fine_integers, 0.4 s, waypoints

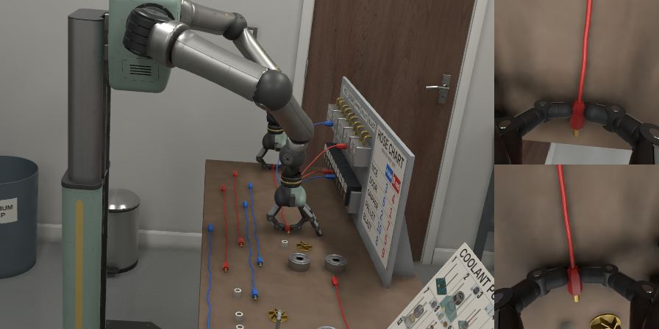R 501 -167 2, 6 -2 -100, 100 0 6, 8, tips 0 -16 128, 23 90 138, 0 9 128, -23 90 139. L 506 341 2, 6 2 -100, -100 3 -6, 8, tips 0 15 128, 23 -90 138, 0 -11 129, -23 -91 139. Base. Camera 205 -1857 818, 9 94 -34, 99 -6 9
50070,-16736,189,21833,21851,440,774,0,-1594,12781,2303,8977,13802,0,950,12817,-2303,8960,13877,50609,34095,196,-21570,22121,-430,835,0,1538,12762,2303,-9030,13785,0,-1067,12917,-2303,-9071,13885,0,0,0

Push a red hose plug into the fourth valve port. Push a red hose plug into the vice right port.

45362,-16741,4193,21899,21925,287,0,0,106,11581,2303,8168,14238,0,-1150,11617,-2303,7824,14529,45983,33673,3809,-21209,22540,-582,0,0,-57,11757,2303,-8177,14343,0,1330,11319,-2303,-8871,14017,-17,1,-2
